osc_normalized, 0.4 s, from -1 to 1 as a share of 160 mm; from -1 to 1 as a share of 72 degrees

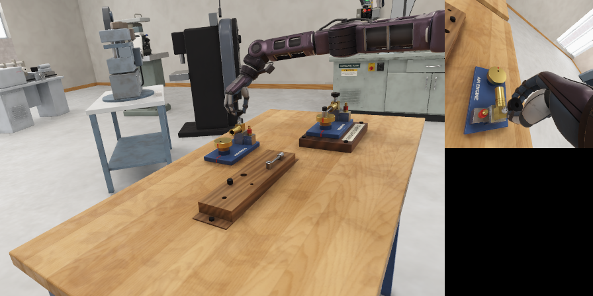R 609 -433 129, 0 0 -100, 88 47 0, 21, tips 13 21 104, 20 54 105, 6 55 105, -8 35 47, -18 35 43. Camera 504 569 379, 16 -92 -35, -99 -13 -10

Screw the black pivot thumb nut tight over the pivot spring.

[0.001, 0.001, -0.050, 0.000, 0.000, 0.000, 0.85, 0.000, 0.000, 0.000, 0.000, 0.000, 0.000, 0.000, 0.000, 0.000, 0.000, 0.000, 0.000, 0.000, 0.000, 0.000]
